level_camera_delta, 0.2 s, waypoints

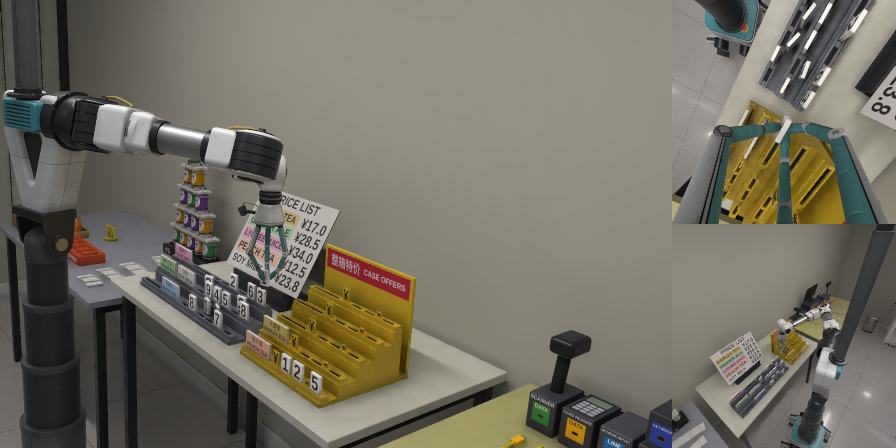R -153 584 1750, -1 100 0, 78 1 62, 4, tips 0 -12 199, 5 4 198, -4 4 198. Base. Camera 774, 1 24 97, 100 -6 0

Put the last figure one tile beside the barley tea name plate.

R540504438501500499496t500510497i490493496m511492495 B500500500
